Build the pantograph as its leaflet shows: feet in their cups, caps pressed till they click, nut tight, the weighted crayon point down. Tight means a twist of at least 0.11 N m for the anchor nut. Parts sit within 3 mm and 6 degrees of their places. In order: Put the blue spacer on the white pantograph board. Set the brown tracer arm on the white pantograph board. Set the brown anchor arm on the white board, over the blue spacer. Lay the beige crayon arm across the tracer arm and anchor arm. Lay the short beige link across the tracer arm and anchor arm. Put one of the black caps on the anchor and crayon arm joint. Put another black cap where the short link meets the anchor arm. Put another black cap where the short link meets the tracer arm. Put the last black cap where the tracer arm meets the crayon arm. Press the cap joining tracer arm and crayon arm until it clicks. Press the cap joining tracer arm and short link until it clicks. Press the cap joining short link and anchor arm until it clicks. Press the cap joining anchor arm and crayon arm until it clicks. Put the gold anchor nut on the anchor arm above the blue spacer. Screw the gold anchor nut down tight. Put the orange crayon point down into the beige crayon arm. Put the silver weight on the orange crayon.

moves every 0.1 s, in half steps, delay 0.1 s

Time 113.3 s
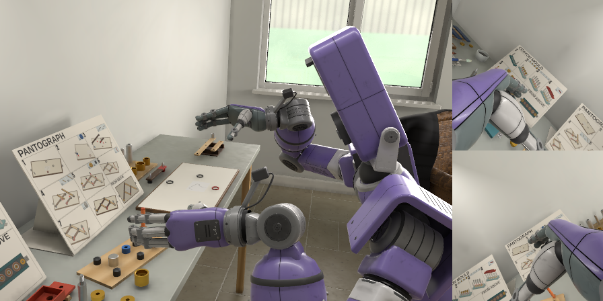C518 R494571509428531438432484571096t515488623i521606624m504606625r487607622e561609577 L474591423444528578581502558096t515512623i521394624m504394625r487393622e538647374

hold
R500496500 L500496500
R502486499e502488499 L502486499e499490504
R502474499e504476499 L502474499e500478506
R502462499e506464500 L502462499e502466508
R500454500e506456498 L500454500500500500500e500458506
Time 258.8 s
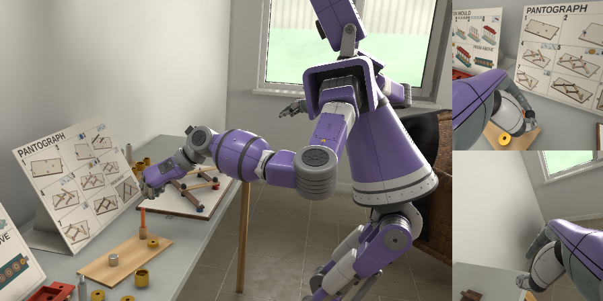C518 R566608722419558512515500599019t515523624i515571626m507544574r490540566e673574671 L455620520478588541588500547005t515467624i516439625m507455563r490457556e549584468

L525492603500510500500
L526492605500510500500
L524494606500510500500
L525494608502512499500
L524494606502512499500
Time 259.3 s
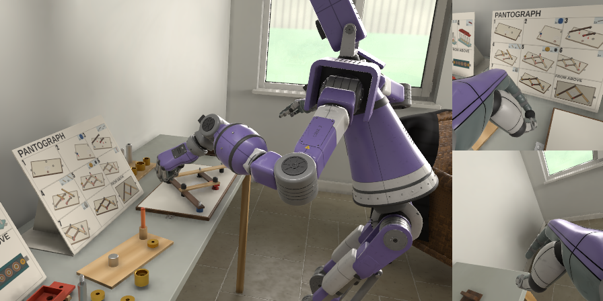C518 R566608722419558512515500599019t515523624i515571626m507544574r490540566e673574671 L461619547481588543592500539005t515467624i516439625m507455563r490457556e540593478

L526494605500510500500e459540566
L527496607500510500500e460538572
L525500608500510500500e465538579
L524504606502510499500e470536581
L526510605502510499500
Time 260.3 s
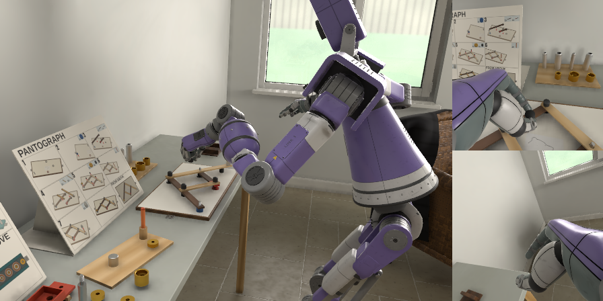C518 R566608722419558512515500599019t515523624i515571626m507544574r490540566e673574671 L475624602489588545597500522005t515467624i516439625m507455563r490457556e527611519

L522536598500510500500e500512571
L517540585500510500500e506512563
L509546565e509512546
L503538541502504499500
L499520517
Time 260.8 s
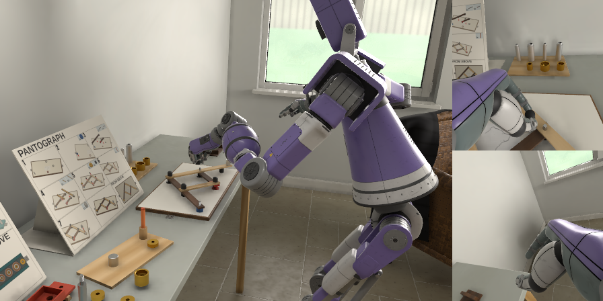C518 R566608722419558512515500599019t515523624i515571626m507544574r490540566e673574671 L479634622493589546599500516005t515467624i516439625m507455563r490457556e528613534

hold
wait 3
L500500500
L501500504
L505500509
L506500511
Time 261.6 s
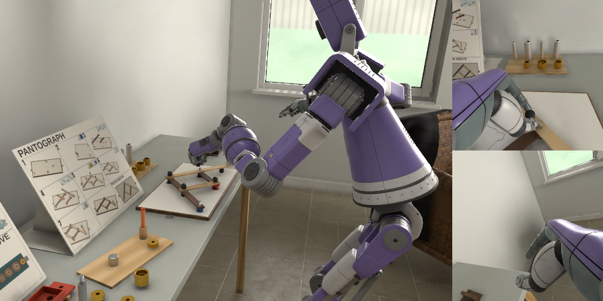C518 R566608722419558512515500599019t515523624i515571626m507544574r490540566e673574671 L479635623493588546599499516005t515467624i516439625m507455562r490457556e529614535

L504500511
L504500511
L504500511
L503502510
L502506508
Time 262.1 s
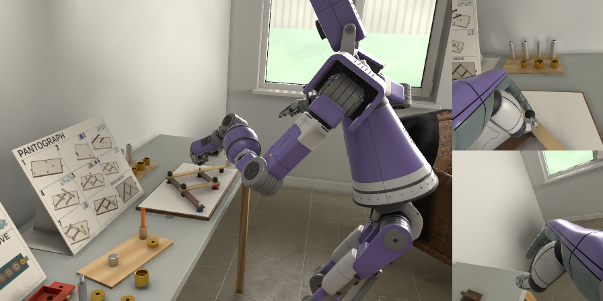C518 R566608722419558512515500599019t515523624i515571626m507544574r490540566e673574671 L480635626493588546599499516005t515467624i516439625m507455562r490457556e529614537

L501510504
L503512501
L502512499
L500512500
L500512500
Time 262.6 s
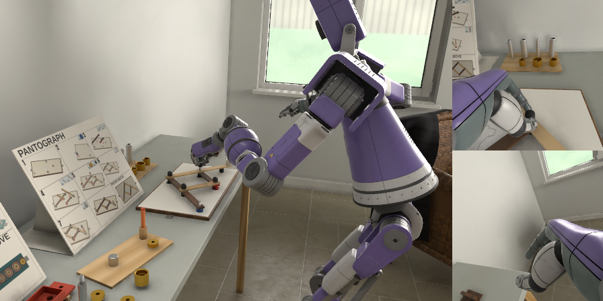C518 R566608722419558512515500599019t515523624i515571626m507544574r490540566e673574671 L481637626493588546599500516005t515467624i516439625m507455562r490457556e530615537

L500512500
L500512500
L500512500
hold
hold
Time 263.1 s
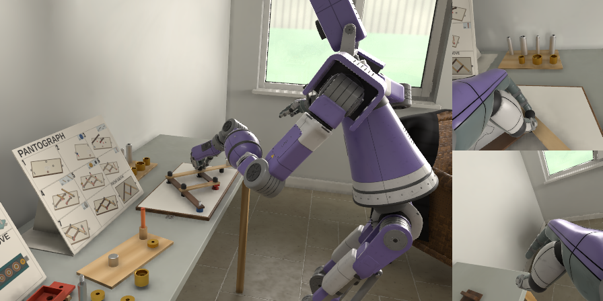C518 R566608722419558512515500599019t515523624i515571626m507544574r490540566e673574671 L480640626493588546599500516005t515467624i516439625m507455562r490457556e531615537

hold
Lt500494498i501507498
Lt499500500i500501500
Lt500501500i500499500
Lt500501500i500498500
Lt500502500i500498500
Lt500503500i500497500
Lt500505500i500496500
hold
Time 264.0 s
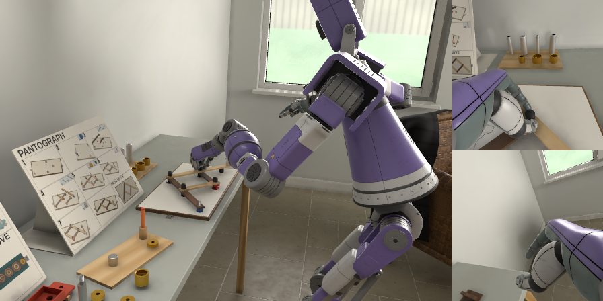C518 R566608722419558512515500599019t515523624i515571626m507544574r490540566e673574671 L480640626493588546599499516009t515470624i516436625m507455562r490457556e531615537

Lt500504500i500497500
Li499498500
L499494498
L501484496
L500472494t500499500m500501503r500501502
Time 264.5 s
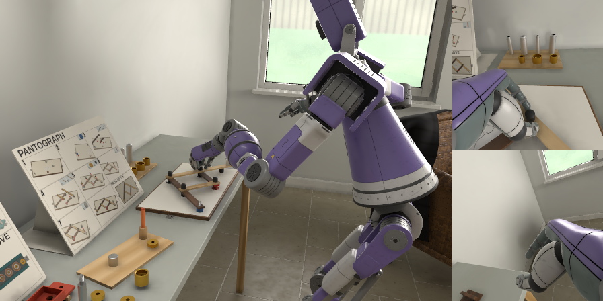C518 R566608722419558512515500599019t515523624i515571626m507544574r490540566e673574671 L480640626493588546599499516015t515474624i515432625m507455562r490457556e531615537

L501464491i500501500m500501507r500502506e487488494
L502470493m500502507r500503507
L501484496m499500507r500502506
Lm499500505r500500504
Lr500500503
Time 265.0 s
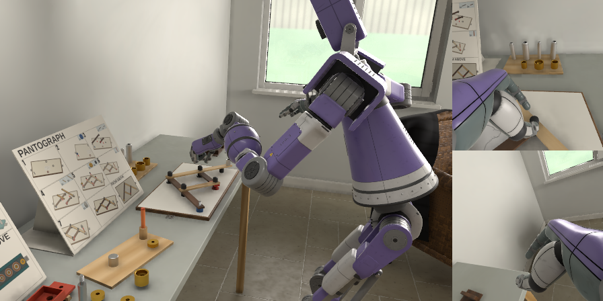C518 R566608722419558512515500599019t515523624i515571626m507544574r490540566e673574671 L481633624493588546599500516013t515473624i515433625m506457571r490460563e529613536

Lm500500502
L500500500504500501500t500497500i501505500
L501498502509500501500
L503496501513500502500i500505500
L503496503515500501500t500497500i500505500
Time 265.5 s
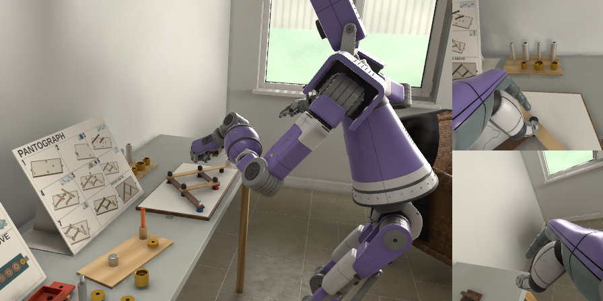C518 R566608722419558512515500599019t515523624i515571626m507544574r490540566e673574671 L481633625493586550599499516009t516471624i516437625m506457574r490460566e530614535

L503500503516500503500i500505500
L501504502516500503500t499497500i500505500
L502508499516500503500t499497500i500505500
L500508500516500503500i501505500
L500510500516500503500t500497501i501506500
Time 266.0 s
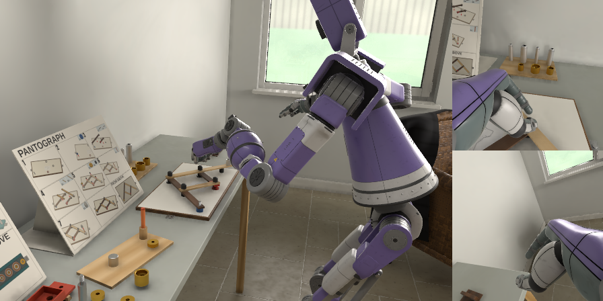C518 R566608722419558512515500599019t515523624i515571626m507544574r490540566e673574671 L481633626491578562599500515001t515467624i516444626m506457574r490460566e534617530

L499510498516500503500t500497501
L501512497511500503500t500496500
L501512497509500501500t500494500
L500516500t500494500
L500522500t500494500
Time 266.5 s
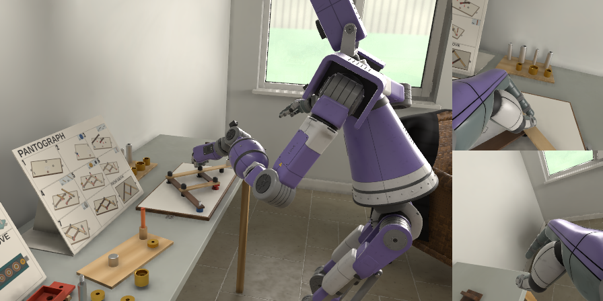C518 R566608722419558512515500599019t515523624i515571626m507544574r490540566e673574671 L481636626489571570599500515000t515462625i517449626m506457574r490460566e538619527

L500522500t501492497i501508497e503502497
L502526499t501496498i501505498m500500498r500499498e503502497
L502530499m500500497e504504499
L504532501t501491497i501508497r500499498e506506500
L504534501t501490497i501509497m500500498r500500498e507506502
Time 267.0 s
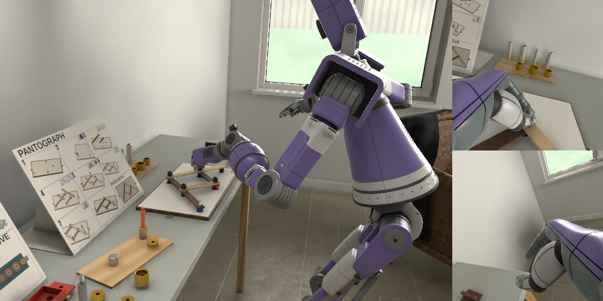C518 R567608722419558512515500599019t515523624i515571626m507544574r490540566e673574671 L481637626488569571599501515000t515461625i518450625m506457572r490459564e538619526

Le505504503
Lt500491497i500508497
hold
Lt500490497
hold
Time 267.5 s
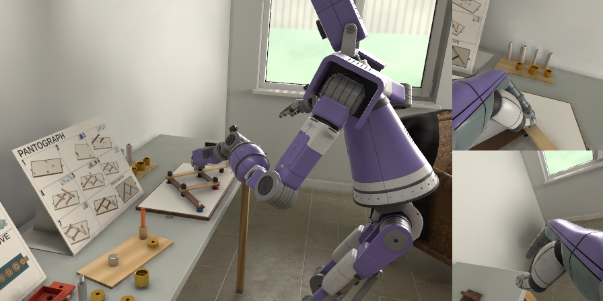C518 R567608722419558512515500599019t515523624i515571626m507544574r490540566e673574671 L480637626488569572599502515000t515461625i518452625m506457570r490459562e538620526

L504518501
L504490501
L510466486496496495500
L521446462499492498500t502492498i501505499e500494473
L536456436500488500500t502491497i501506498e514498451
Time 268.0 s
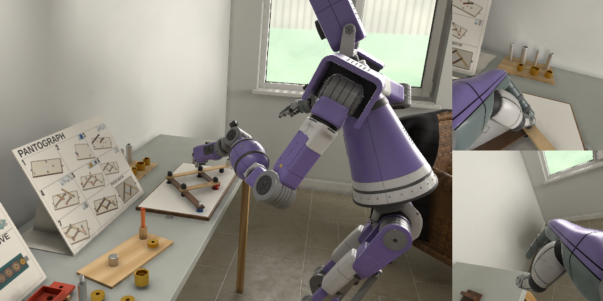C518 R566608722419558512515500599019t515523624i515571626m507544574r490540566e673574671 L483631622487570570598500518000t514461625i517450625m506457570r490459562e538619524

L545480420498486501500
L552502414498486501500t501493498i500504499m500500501r500500501
L552512414500486500500t501491497i501507497
L545526426500486500500t501490497m500499500e552500433
L532540450500490500500t501496499i500501500
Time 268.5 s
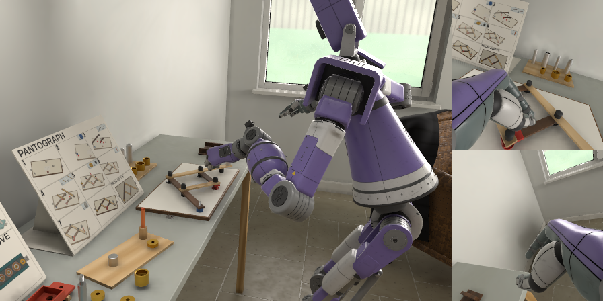C518 R566608722419558512515500599019t515523624i515571626m507544574r490540566e673574671 L495631601478571567595500530000t514461625i517452625m506457571r490459563e549620507

L515542476t501497499i500498500m500500501r500500501
L504536492499498498500t501497499i500497501m500500502
L499528498i500499500m500500502r500500502
L502524499m500500502
L502528499t501496499
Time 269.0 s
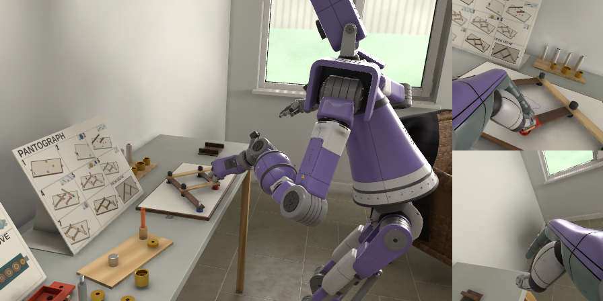C518 R567608722419558512515500599019t515523624i515571626m507544574r490540566e673574671 L496637598476570568594501533000t514463625i518452625m506456573r490459565e554620503

L502530499
L503532501t501492498i500501500
Lt502486496i501508497m500500498r500500498
L504530501t501488497i500506498m500500497
Lr500500498
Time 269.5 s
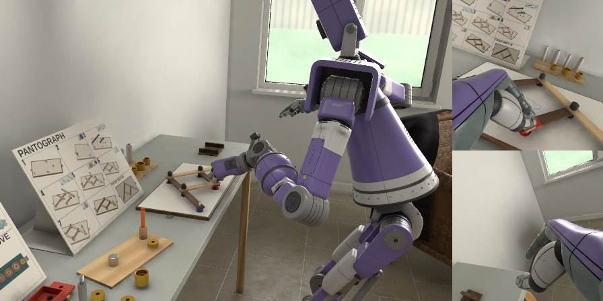C518 R567608722419558512515500599019t515523624i515571626m507544574r490540566e673574671 L496638598475569568594501533000t514463625i518453624m506456572r490459564e555620503

Lt501488497
L504516501r500500499
L503490501
L487468494497496497500t502487496i501507497e477496507
L462448481500486500500t502496499i500497501e469492508
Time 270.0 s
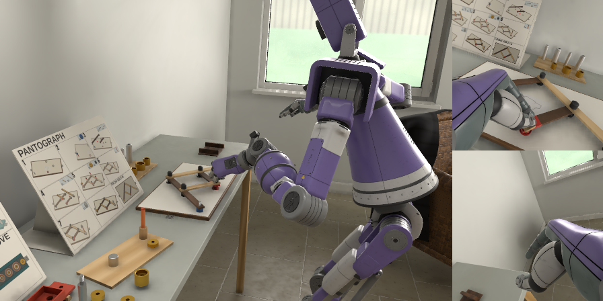C518 R566608722419558512515500599019t515523624i515571626m507544574r490540566e673574671 L495635597476570567594500534000t513462625i517453624m506456571r490459562e553620504

L442458464500478500500t502496499m500500501r500500502e471490509
L428480454500472500500m500500502e480494509
L424502447499470498500t502494499i500501500m500500503r500500503e485496507
L422510443498468501500t501492498i500504499m500500502r500500501e489498506
L438520453498472501500t502487496i501509497m500500499r500500499e496498506
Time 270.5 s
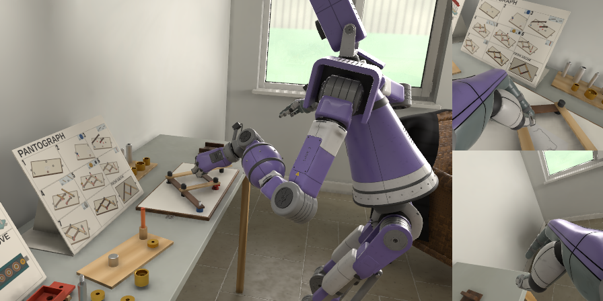C518 R566608722419558512515500599019t515523624i515571626m507544574r490540566e673574671 L477630585461571559583500555000t514460625i517449625m506457573r490459565e547619505

L460536469500480500500t502489496i501509497m500500497r500500497e506502504
L480542483500490500500t502496499i500501500m500500497e511506503
L494536494t502497499r500500499e511506501
L499526498m500500501r500500501e508504499
L502526499e506504500
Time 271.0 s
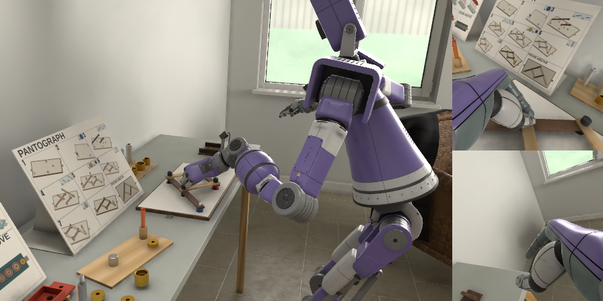C518 R567608722419557512515500599019t515523624i515571626m507544574r490540566e673574671 L470637580455570555578500563000t514461625i517451625m506457570r490459563e549619506

L503530501t501497499i500498501m500500502r500500502e507504502
L503532503t501497499i500496501m500500502e507504502
L503532503i499496501m500500502r500500502e505504503
L505532503t503477491i502515493m500500499r500500499e505504503
Lt504470487i503520489m500500497r500500497e505504503
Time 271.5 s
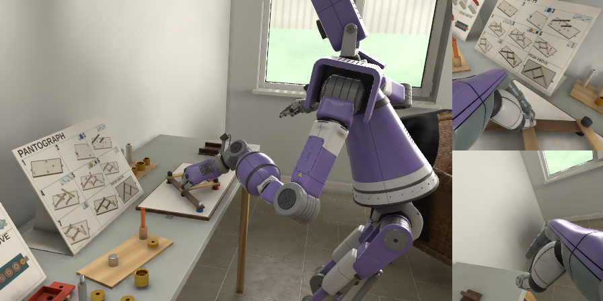C518 R567608722419558512515500599019t515523624i515571626m507544574r490540566e673574671 L470637580454569556578501563000t514462625i518453624m506457573r490459565e549620505

Lt504474489
Lt503480493i502515493m500500497r500500497
L505532503t503486496i501509496m500500497r500499497
L505536503t503489497i501506498r500499499
L505538503i500506498m500499500
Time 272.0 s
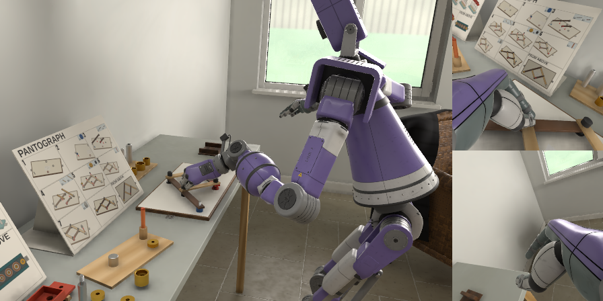C518 R567608722419558512515500599019t515523624i515571626m507544574r490540566e673574671 L470638580454569556578501563000t513462625i519454624m506456568r490458560e549620505

L505542503m500500501r500501502
L503542503m500500502
L505544503
hold
hold
L505514503
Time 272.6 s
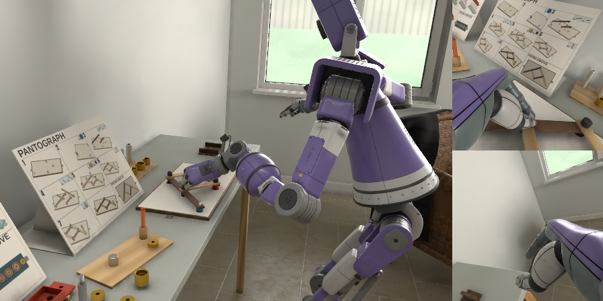C518 R567608722419558512515500599019t515523624i515571626m507544574r490540566e673574671 L470638580453568556578501563000t513463625i518455624m506456570r490459562e550620505

L500486506e484496508
L487460523496504495500e465492522
L471440545500508500500t502496499i499497501m500500501r500500501e450490540
L462458571500512500500m500500502r500500502e447492557
L454488585500516500500t502493499i500501500m500500503r500500503
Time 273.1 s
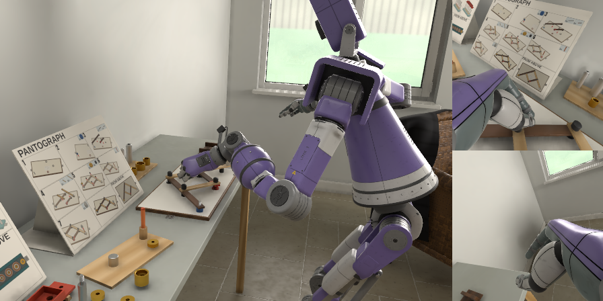C518 R567608722419558512515500599019t515523624i515571626m507544574r490540566e673574671 L466629586457571557580500560000t513461625i517450625m506456570r490459562e541618513

L450506592500518500500t503487496i502510496m500500501r500500501
L455516586500516500500t503485495i502512495m500500499r500500499
L466530564500512500500t503485495m500500497r500500497
L480544540500508500500t504487496i502510496m500500497
L492542515t503495498i501503499m500500497r500500497e500500506
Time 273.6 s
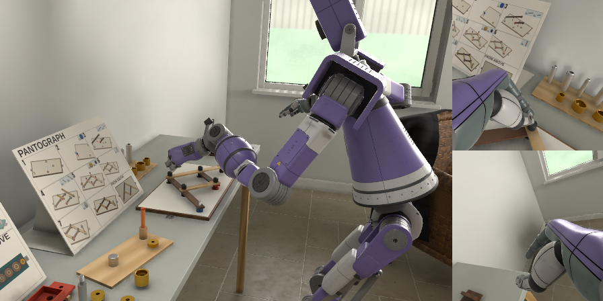C518 R566608722419558512515500599019t515523624i515571626m507544574r490540566e673574671 L456633607465571561587500549000t512459625i517450625m506456570r490459562e534617528

L499532503m500500497
L499526498t502496498i500503499r500499498
L501530497t503487495i502513494m500499500r500499500
L503532497t502491497i501508497m500500501
L502534499t502490497m500500502r500500502
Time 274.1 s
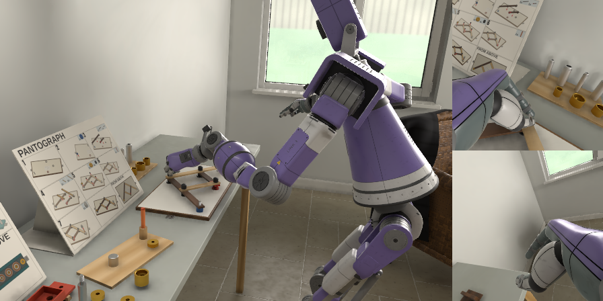C518 R567608722419557512515500599019t515523624i515571626m507544574r490540566e673574671 L455638608465570562587501548000t514461625i520452624m506456567r490459560e534617528

hold
Lt502489497i499508497m500500502
hold
hold
Lr500500501
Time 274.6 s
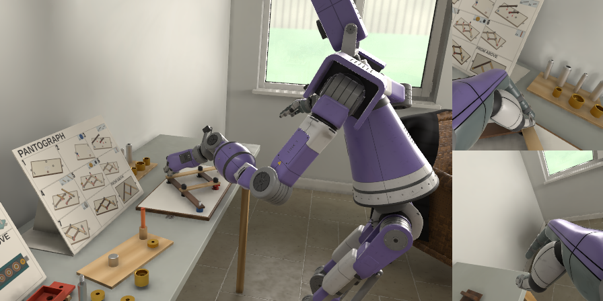C518 R567608722419558512515500599019t515523624i515571626m507544574r490540566e673574671 L455638609464569563588501548000t512463625i518456623m506456570r490459561e534617528

hold
L505532496i501504498
L503512497t503492498i500498501m500500501r500501501
L501486496t503505499i498480504m500500503r500501502
L499454479494498494500t503517500i497472503m500500504r500501503
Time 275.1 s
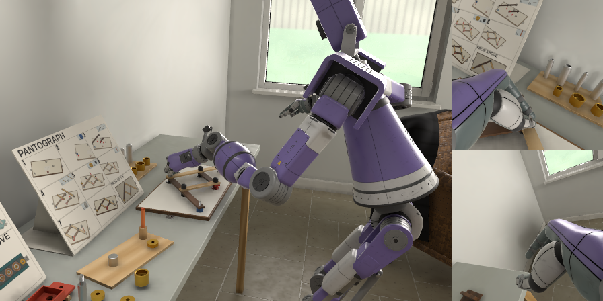C518 R567608722419558512515500599019t515523624i515571626m507544574r490540566e673574671 L455637608466571562587500548000t513463625i518451625m506456571r490460563e534617528

L498428454490498495500t502520500i497475502r500500503e474476473
L502438428485498492500t500514500i498481499e474472454
L501456407482496489500i499492498e483474440
L502472398481496487500t500501499e490476436
L501478394482494489500i500500499e495474432
